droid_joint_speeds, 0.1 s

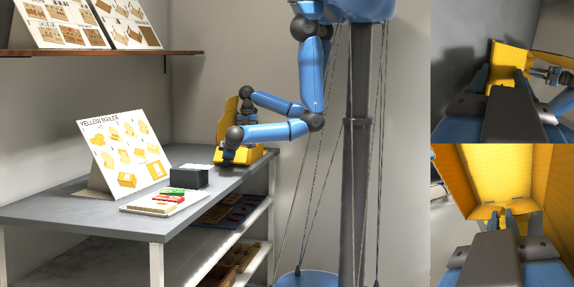R joints -12 -1 112 0 -113 -80, 403 -146 77, -4 -1 -100, 100 4 -4, 18. L joints 25 -13 99 59 -87 -16, 411 163 53, 39 -76 -52, 1 -56 83, 59. Torso joints 782. Base. Camera -305 2378 492, 32 -93 -16, -94 -33 0

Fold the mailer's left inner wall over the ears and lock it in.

[0.02, 0.00, -0.01, 0.00, 0.00, -0.01, 0.79, -0.37, -0.12, 0.54, -0.32, 0.10, 0.48, 0.42, 0.000, 0.000, 0.000, 0.00]
